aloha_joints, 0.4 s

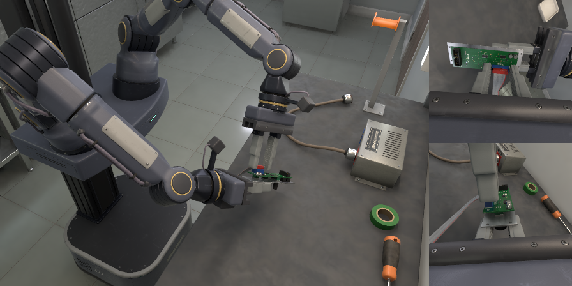R joints 13 40 1 92 73 40 25, 627 -151 974, 57 70 -43, 82 -40 41, 20. L joints -31 59 -19 55 36 60 152, 611 -123 1010, 9 -61 -79, -57 -68 46, 30. Torso joints 505. Camera 761 -645 1576, -33 65 -69, 89 45 0
[-0.540, 1.027, -0.327, 0.963, 0.621, 1.047, 2.657, 0.27, 0.224, 0.693, 0.019, 1.611, 1.277, 0.693, 0.443, 0.18, 0.505]

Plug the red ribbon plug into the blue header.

[-0.539, 1.020, -0.328, 0.964, 0.619, 1.054, 2.658, 0.27, 0.224, 0.693, 0.019, 1.611, 1.278, 0.694, 0.443, 0.00, 0.505]
